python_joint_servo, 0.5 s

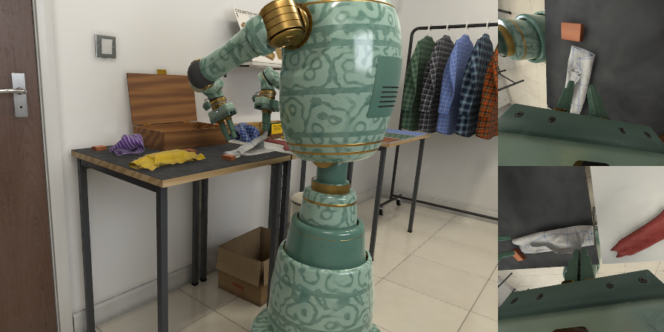R joints 44 34 -48 107 110 -129 -79, 406 -155 896, -14 18 -97, -1 -98 -18, 2. L joints 69 10 -79 66 125 -114 2, 436 23 871, -42 -11 -90, 91 -3 -41, 26. Torso joints 359. Base. Camera -597 1108 1094, 64 -74 -22, -75 -66 4
right.servo_j([0.766, 0.590, -0.830, 1.868, 1.927, -2.251, -1.381])
right.gripper.move(0.002)
left.servo_j([1.202, 0.166, -1.384, 1.148, 2.177, -1.990, 0.031])
left.gripper.move(0.026)
torso.move(0.359)
base.move(0.000, 0.000, 0.000)

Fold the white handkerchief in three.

right.servo_j([0.765, 0.590, -0.830, 1.868, 1.927, -2.250, -1.382])
right.gripper.move(0.003)
left.servo_j([1.166, 0.109, -1.387, 1.156, 2.087, -1.913, 0.047])
